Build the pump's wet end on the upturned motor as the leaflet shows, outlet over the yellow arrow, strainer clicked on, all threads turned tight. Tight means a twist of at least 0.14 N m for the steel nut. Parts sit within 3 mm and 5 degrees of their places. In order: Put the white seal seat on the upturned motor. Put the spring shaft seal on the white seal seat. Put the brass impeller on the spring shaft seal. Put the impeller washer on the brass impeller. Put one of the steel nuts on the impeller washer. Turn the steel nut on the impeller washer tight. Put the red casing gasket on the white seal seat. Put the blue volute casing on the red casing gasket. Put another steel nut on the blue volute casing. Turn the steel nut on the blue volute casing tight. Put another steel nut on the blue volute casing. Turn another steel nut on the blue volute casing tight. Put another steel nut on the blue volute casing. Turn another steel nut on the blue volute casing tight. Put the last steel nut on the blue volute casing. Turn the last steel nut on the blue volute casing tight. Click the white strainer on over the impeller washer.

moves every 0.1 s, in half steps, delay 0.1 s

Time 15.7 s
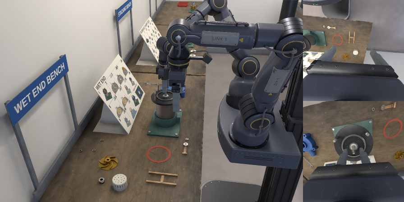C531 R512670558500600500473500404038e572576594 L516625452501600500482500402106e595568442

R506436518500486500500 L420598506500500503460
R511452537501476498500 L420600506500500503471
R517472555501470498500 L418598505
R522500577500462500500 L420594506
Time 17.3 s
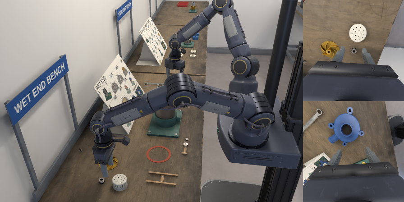C531 R528693624500600499585499447076e588583619 L448707456501600500481500402055e520611449

R517552558502462501500 L466538500
R512536539502474501500 L483516502
R508524525502482501500
R505512512
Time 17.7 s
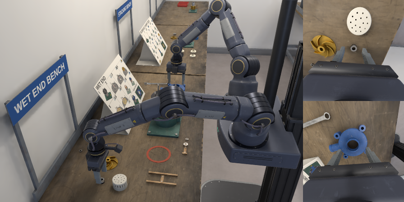C531 R531703636500600500595500470076e587590627 L442714456500600500481500402055e514624452

hold
R501498498500500500500
hold
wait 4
R500498497 L504496498
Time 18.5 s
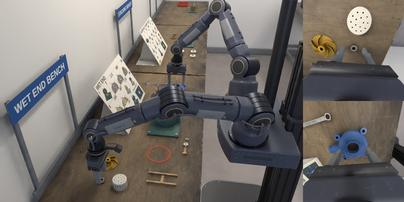C531 R531704636500600500596500472076e587591628 L442714456500600500481500402055e514624452

hold
hold
hold
L501500498500500500488
L500506500
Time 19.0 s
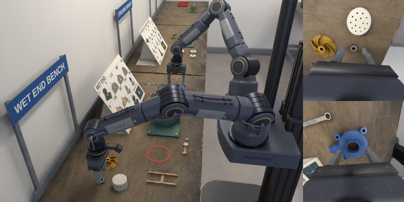C531 R531704636500600500596500472076e587591628 L442714456500600500481500402055e514624452

L498510499
L500512497
L501510498
L500510500
